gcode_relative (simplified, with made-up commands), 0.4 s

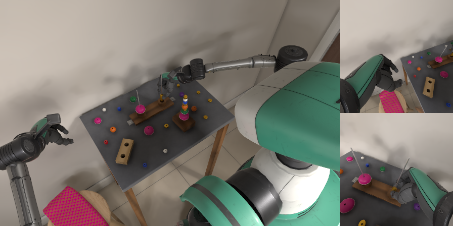R 604 -11 70, 0 41 -91, 100 0 0, 5, tips 16 32 124, 16 58 125, 7 45 64, -10 42 57, -22 41 52. L 527 390 221, 1 -42 -91, -100 0 -1, 13, tips 15 -27 124, 15 -66 125, 6 -44 74, -10 -40 66, -22 -39 59. Base. Camera 39 348 841, 48 -34 -81, -59 -81 -1

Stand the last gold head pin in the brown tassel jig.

T1 G91 G1 X0.0 Y0.8 Z-8.3 A0.0 B0.0 C0.0 S0.0
